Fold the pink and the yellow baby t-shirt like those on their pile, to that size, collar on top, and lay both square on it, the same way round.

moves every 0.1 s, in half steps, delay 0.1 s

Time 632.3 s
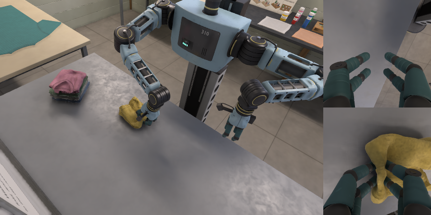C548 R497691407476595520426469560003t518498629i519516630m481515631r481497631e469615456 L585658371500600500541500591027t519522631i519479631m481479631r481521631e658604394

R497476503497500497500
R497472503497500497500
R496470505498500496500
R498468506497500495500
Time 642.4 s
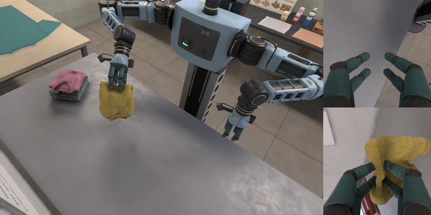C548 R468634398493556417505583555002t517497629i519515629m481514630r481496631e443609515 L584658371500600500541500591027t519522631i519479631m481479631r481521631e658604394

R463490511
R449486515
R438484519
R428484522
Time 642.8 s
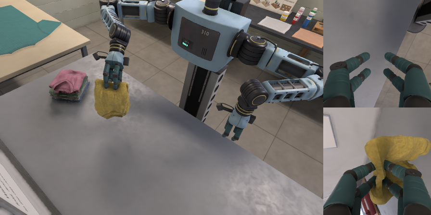C548 R462632400493556417505583555002t517497630i519515629m481514630r481496631e443608517 L584658371500600500541500591027t519522631i519479631m481479631r481521631e658604394

R424484524
R420484525
R419484527500502500500
R422488527
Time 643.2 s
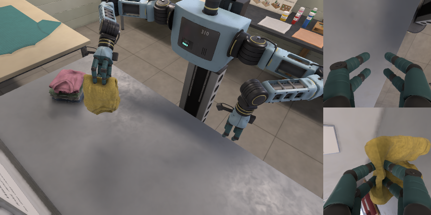C548 R451630403493556417505583555002t517497629i519515629m481514630r481496631e444607523 L584658371500600500541500591027t519522631i519479631m481479631r481521631e658604394

R423492528
R429496527
R430498529
R432500533
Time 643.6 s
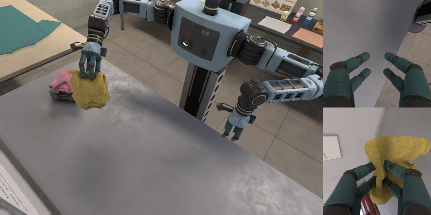C548 R439629407493556417505583556002t517497629i519515629m481514630r481496631e445606528 L584658371500600500541500591027t519522631i519479631m481479631r481521631e658604394

R431500534
R430500536
R429500537
R430502539
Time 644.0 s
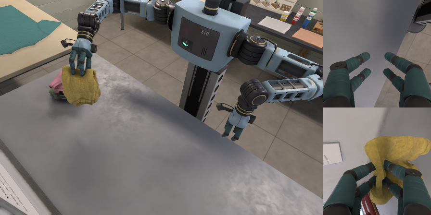C548 R428628411493556417505583556002t517497629i519515629m481514630r481496631e446606531 L584658371500600500541500591027t519522631i519479631m481479631r481521631e658604394

R430502539
R431500537
R434500537
R438502532
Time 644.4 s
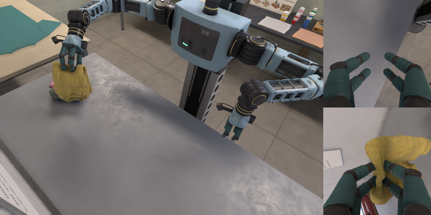C548 R418628417493556417505583556002t517497629i519515629m481514630r481496631e447606534 L584658371500600500541500591027t519522631i519479631m481479631r481521631e658604394

R442502530
R446500526
R450500521
R455502517
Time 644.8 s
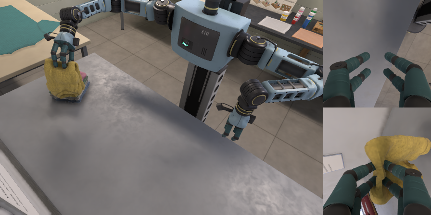C548 R409628421493556417505583556002t517497629i519515629m481514630r481496631e447606534 L584658371500600500541500591027t519522631i519479631m481479631r481521631e658604394

R459504513e495496491
R458508510
R460510508
R461514507
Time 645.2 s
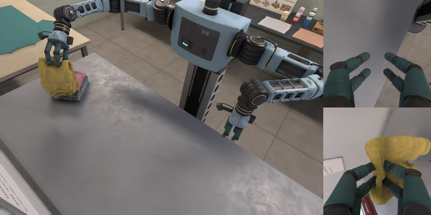C548 R402629422493556417505583556002t517497629i519515629m481514630r481496631e446606533 L584658371500600500541500591027t519522631i519479631m481479631r481521631e658604394

R465514505
R469516503
R472514503
R477512502
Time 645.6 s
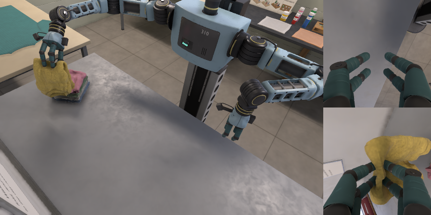C548 R396631423493556417505583556002t517497629i519515629m481514630r481496631e446607530 L584658371500600500541500591027t519522631i519479631m481479631r481521631e658604394

R485510503
R492506501
hold
hold
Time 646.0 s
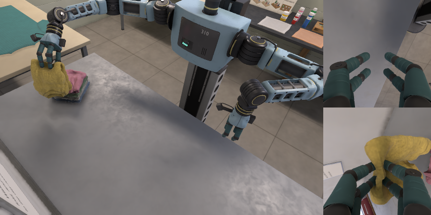C548 R394632423493556417505583556002t517497629i519515629m481514630r481496631e445607528 L584658371500600500541500591027t519522631i519479631m481479631r481521631e658604394

hold
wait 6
R502504504
R502508504
R502512504
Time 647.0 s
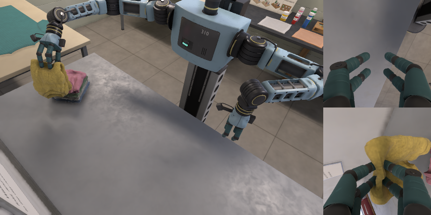C548 R393633423493556417505583556002t517497629i519515629m481514630r481496631e445607528 L584658371500600500541500591027t519522631i519479631m481479631r481521631e658604394

R502516507
R502520507500500500500
R502522510
R504522511
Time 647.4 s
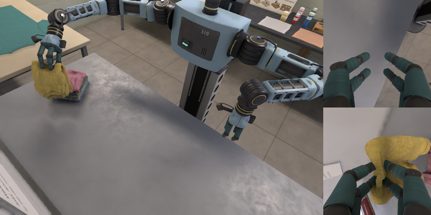C548 R394635424493556417505583556002t517497629i519515629m481514630r481496631e445608529 L584658371500600500541500591027t519522631i519479631m481479631r481521631e658604394

R503518513
R503514515
R503510518
R504508524
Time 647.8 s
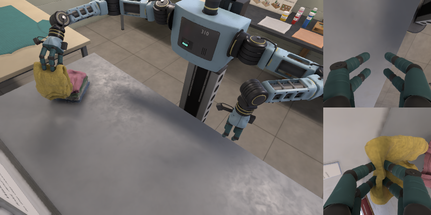C548 R394637425493556417505583556002t517497629i519515629m481514630r481496631e446608530 L584658371500600500541500591027t519522631i519479631m481479631r481521631e658604394

R504506529
R505504532
R505504532
R504504534
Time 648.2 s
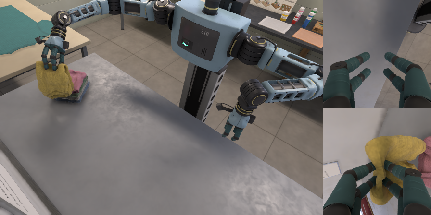C548 R394638429493556417505583556002t517497629i519515629m481514630r481496631e447608534 L584658371500600500541500591027t519522631i519479631m481479631r481521631e658604394

R505504532
R505504532
R505504532497498500500
R505506532
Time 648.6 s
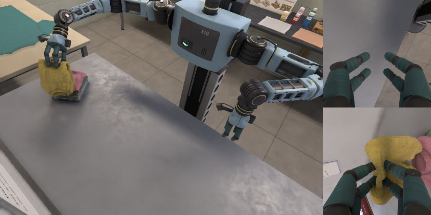C548 R395639434493556417505583556002t517497629i519515629m481514630r481496631e448607537 L584658371500600500541500591027t519522631i519479631m481479631r481521631e658604394

R505506532
R505506532
R505506532
R506508531
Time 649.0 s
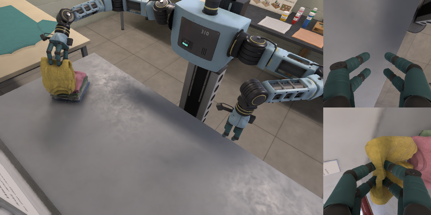C548 R395640438493555417504583555002t517497629i519515629m481514630r481496631e450606541 L584658371500600500541500591027t519522631i519479631m481479631r481521631e658604394

R504510529
R503510531
R503512531
R505512532
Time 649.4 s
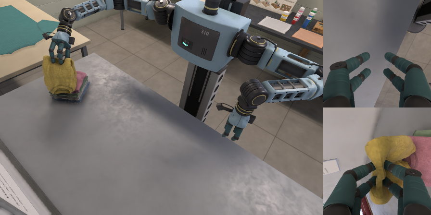C548 R395641443493555417504583555002t517497629i519515629m481514630r481496631e452605544 L584658371500600500541500591027t519522631i519479631m481479631r481521631e658604394

R505514532
R506516531
R504518529
R503518528
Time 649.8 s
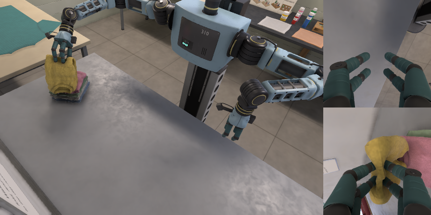C548 R396643448493555417504584555002t517497629i519515629m481514630r481496631e453604547 L584658371500600500541500591027t519522631i519479631m481479631r481521631e658604394

R503518528
R504518527
R505518525
R505520525503500500500
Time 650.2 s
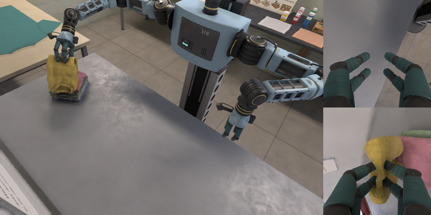C548 R396645452493555417504584555002t517497629i519515629m481514630r481496631e455603549 L584658371500600500541500591027t519522631i519479631m481479631r481521631e658604394

R504520524
R504522524506500499500
R502522523506500499500
R502522523507502498500
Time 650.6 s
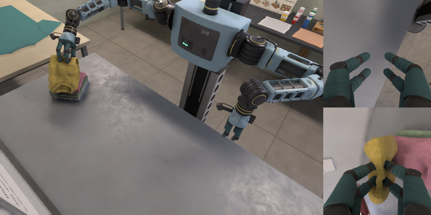C548 R397648455493556418504583556002t517497629i519515629m481514630r481496631e456603551 L584658371500600500541500591027t519522631i519479631m481479631r481521631e658604394

R502522520508502499500
R503522518508500499500
R502520517508500499500
R503520515508500499500
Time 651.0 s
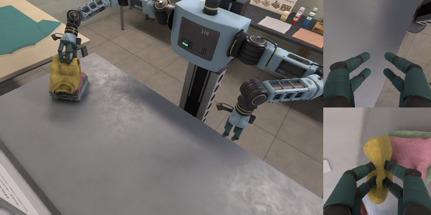C548 R397651458493559420505580559002t517497629i519515629m481514630r481496631e457602552 L584658371500600500541500591027t519522631i519479631m481479631r481521631e658604394

R501520514510500498500
R503520513511500499500
R503520513514500499500
R503520513514502499500 L500502500
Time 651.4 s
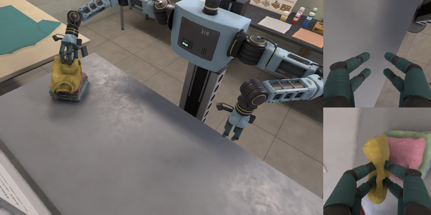C548 R397654461494563423505577563002t517497629i519515629m481514630r481496631e457602552 L584658371500600500541500591027t519522631i519479631m481479631r481521631e658604394

R501520511514502499500
R502518510511502499500
R501516508511500499500
R502514507508500499500
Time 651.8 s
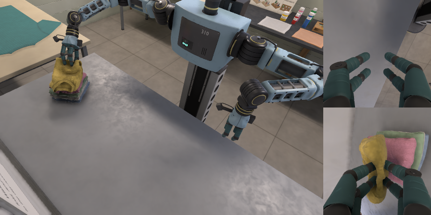C548 R397657462494569428506573568002t517497629i519515629m481514630r481496631e456602551 L584658371500600500541500591027t519522631i519479631m481479631r481521631e657604394

R501510506508500499500
hold
hold
hold
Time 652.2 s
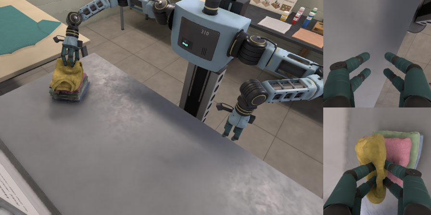C548 R397659463494572431506570572002t517497629i519515630m481514630r481496631e456602551 L584658371500600500541500591027t519522631i519479631m481479631r481521631e657604394

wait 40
R502502501
R503506503503500500500
R502510504506500499500
R503514505508500499500
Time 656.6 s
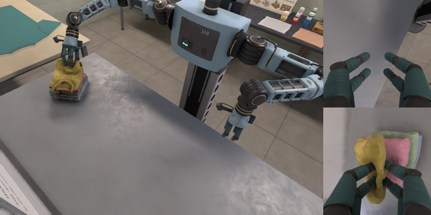C548 R397659463494573432506569572002t517497629i519515630m481514630r481496631e456603551 L584658371500600500541500591027t519522631i519479631m481479631r481521631e657604394

R502516507510502498500
R504516508511502499500
R504516508511502499500
R504516508511500499500
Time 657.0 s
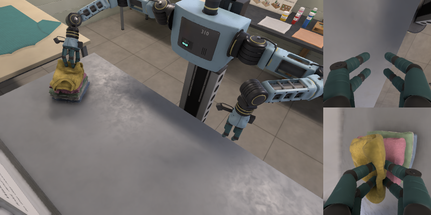C548 R397662464494576435507565576002t517497629i519515630m481514630r481496631e456603550 L584658371500600500541500591027t519522631i519479631m481479631r481521631e657604394

R502516507510500498500
R502514507510500498500
R502514507510500498500
R502512507508500499500
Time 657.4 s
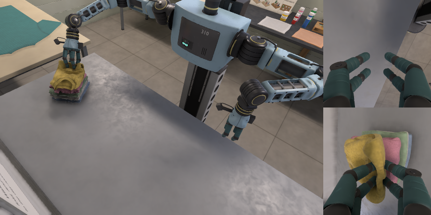C548 R398664465495579439507561579002t517497629i519515630m481514630r481496631e455603550 L584658371500600500541500591027t519522631i519479631m481479631r481521631e657604394

R502510507508500499500
R501510506508500499500m500449448
R502508504
R502506504506500499500
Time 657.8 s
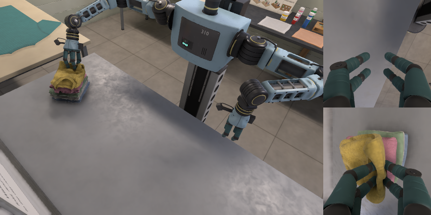C548 R398665466495582443507557582002t517497629i519515630m481514631r481496631e455604549 L584658371500600500541500591027t519522631i519479631m481479631r481521631e657604394

hold
R502502501
hold
hold
hold
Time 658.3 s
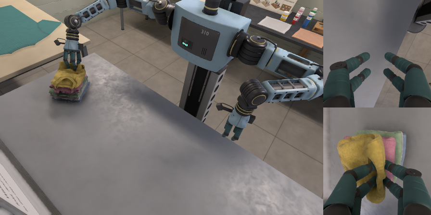C548 R398666467496583444507556583002t517497629i519515630m481514631r481496631e454604549 L584658371500600500541500591027t519522631i519479631m481479631r481521631e657604394

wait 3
Rt502532472i500452456m500451452r500545448
R502502501503500500500t501514489i500467479m500466477r500529475
R500500500504500501500t501484501i500501499m500501498r500495497
R500500500507502501500t501468502i500520502m500521501r500469500
R500500500510502500500t501466502i500525502m500525501r500466500
R500500500511500499500m500524501r500469500
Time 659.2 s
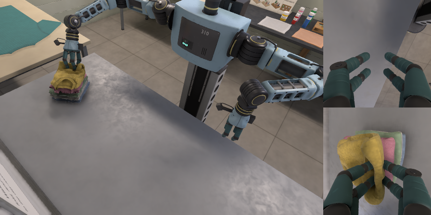C548 R398666467495584446507554584018t518483630i519517629m481517630r481488630e454604548 L584658371500600500541500591027t519522631i519479631m481479631r481521631e657604394

R500500500511500499500t500492500i500510500m500510500r500487500
R500500500511500499500t500501500i500502500m500502500r500498500
Rt500503500i500495500m500495500r500505500
R501500498506500499500t500514498i500478496m500478496r500522497
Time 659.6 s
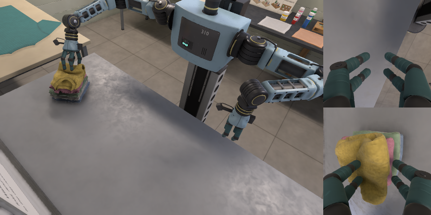C548 R398666467496587451508549587059t518462631i519537631m481538631r481462631e453605547 L584658371500600500541500591027t519522631i519479631m481479631r481521631e657604394

Rt500524495i500463489m500464489r500536490
Ri500470490m500470490r500530491
Rt500512498i500485496m500485496r500516496
Rt500504501i500499502m500497502r500503501
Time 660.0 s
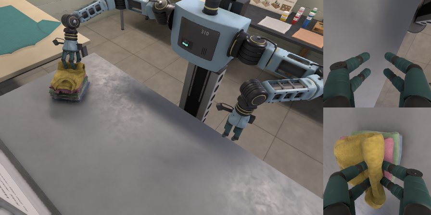C548 R398666466496588453508547588009t518483627i519508624m481510625r481489625e453605546 L584658371500600500541500591027t519522631i519479631m481479631r481521631e657604394

Rt500501501i500502503m500500502r500500502
Rt500500501i500503503m500501502r500499502
Rt500500501
Rt500499501i500502502m500502502r500498502
Rt500499501i500502501
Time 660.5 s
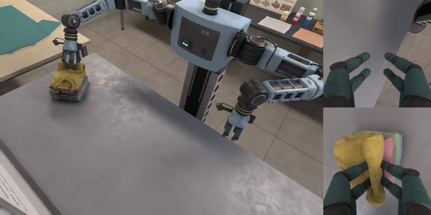C548 R398666466496588453508547588012t518484630i519511629m481512629r481487629e453605546 L584658371500600500541500591027t519522631i519479631m481479631r481521631e657604394

Ri500502501m500502501r500498501
Rm500501501
Ri500501501
Ri500501501m500501501
Rr500499501
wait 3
R502500501502500501500t500498501i500502500m500502500r500498500
R502500501503500500500t500491501i500510501m500510501r500490501
R502498501504500501500t500482501i500520501m500519501r500481501
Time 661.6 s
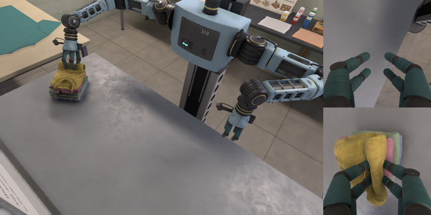C548 R398666466496588453508547588016t518483630i519514630m481515631r481484631e453605546 L584658371500600500541500591027t519522631i519479631m481479631r481521631e657604394

R502496501506500499500t500481500i500522500m500521500r500479500
R502496501506500499500
Rm500509499
R502500501503500500500i500504500
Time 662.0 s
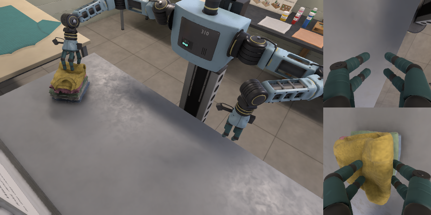C548 R398665467496589455508545589055t518463631i519535631m481535631r481465632e453605546 L584658371500600500541500591027t519522631i519479631m481479631r481521631e657604394

Rt500499500
hold
hold
hold
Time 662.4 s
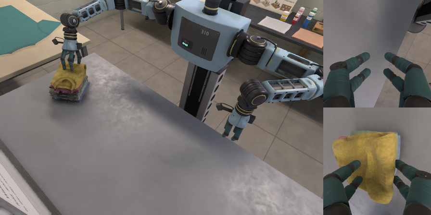C548 R398665467496590456508544590061t518461631i519539631m481539631r481461631e452605545 L584658371500600500541500591027t519522631i519479631m481479631r481521631e657604394

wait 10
R502500504
R502498507
R503496513
R502496517
R503494518
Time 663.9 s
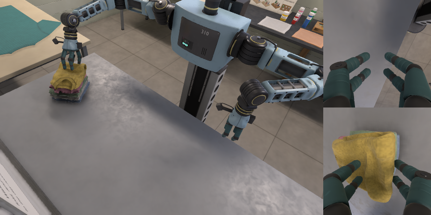C548 R398664468496590456508544590061t518461631i519539631m481539631r481461631e453605546 L584658371500600500541500591027t519522631i519479631m481479631r481521631e657604394

R503492518
R501490514
R501486511501500498500
R501482508503500500500
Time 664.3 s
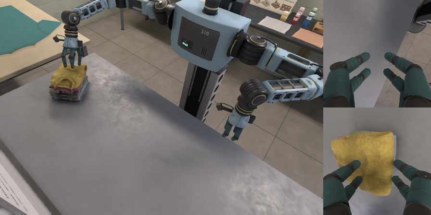C548 R398663470496590456508544590061t518461631i519539631m481539631r481461631e454604548 L584658371500600500541500591027t519522631i519479631m481479631r481521631e657604394

R502478507506500499500
R503474505507500501500
R502470504508500499500
R500468503508500499500
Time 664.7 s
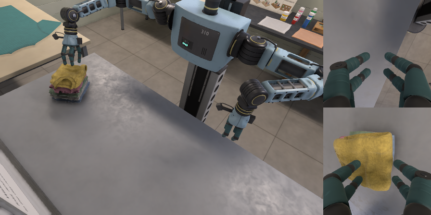C548 R398660471496591459508541591062t518461631i519539631m481539631r481461631e454603548 L584658371500600500541500591027t519522631i519479631m481479631r481521631e657604394

R502466501508500499500
R501466498510500498500
R502464494511500499500
R500462487514500499500
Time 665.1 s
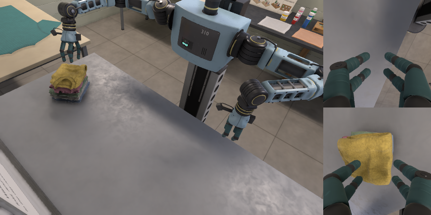C548 R398655471497593463508537593062t518461631i519539631m481539631r481461631e453604547 L584658371500600500541500591027t519522631i519479631m481479631r481521631e657604394

R500460482517500498500
R502458476520500498500
R501458473520500498500
R502458468521500499500e470504442
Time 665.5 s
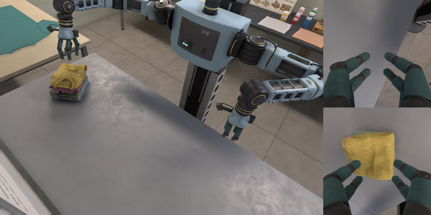C548 R398648469498596471508529595062t518461631i519539631m481539631r481461631e450605542 L584658371500600500541500591027t519522631i519479631m481479631r481521631e657604394

R502460468521500499500e472502436
R502464468520500498500e474496437
R502470468520500498500
R504474470517500498500
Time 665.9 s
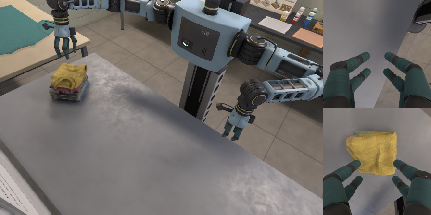C548 R398642464499598482508518598062t518461631i519539631m481539631r481461631e447606533 L584658371500600500541500591027t519522631i519479631m481479631r481521631e657603394

R506478471516500500500
R506480471514500499500
R506482471514500499500
R506484471514500499500
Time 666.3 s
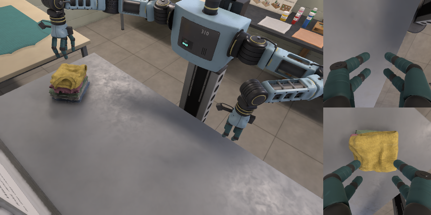C548 R399639460499599490509510599062t518461631i519539631m481539631r481461631e444605525 L584658371500600500541500591027t519522631i519479631m481479631r481521631e657603394

R506486471513500500500
R507486472513500500500
R507488475510500500500
R505490481508500499500
